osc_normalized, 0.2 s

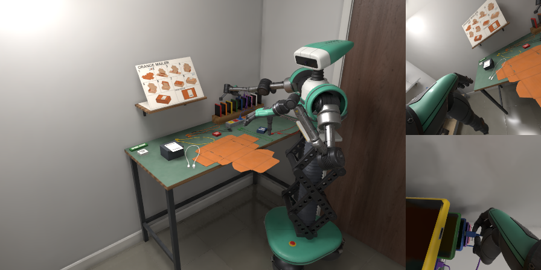R 391 -741 1029, -74 -30 -61, 23 -96 18, 0, tips 6 37 105, 19 56 107, 7 45 63, -10 43 56, -22 42 51. L 367 346 1206, 24 -14 -96, -84 46 -27, 96, tips 15 12 123, 21 -106 124, 4 -106 125, -13 -107 122, -28 -104 102. Base. Camera 536 1626 1763, 7 -91 -42, -100 -6 -4

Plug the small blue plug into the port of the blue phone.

[0.000, -0.001, -0.010, -0.017, -0.006, 0.009, 1.00, 0.002, 0.008, -0.007, 0.000, 0.000, 0.000, 0.000, 0.000, 0.000, 0.000, 0.000, 0.000, 0.000, 0.000, 0.000, 0.000, 0.000, 0.000, 0.000, 0.000, 0.000, -1.00, 0.000, 0.000, 0.000, 0.000, 0.000, 0.000, 0.000, 0.000, 0.000, 0.000, 0.000, 0.000, 0.000, 0.000, 0.000, 0.000, 0.000, 0.000]
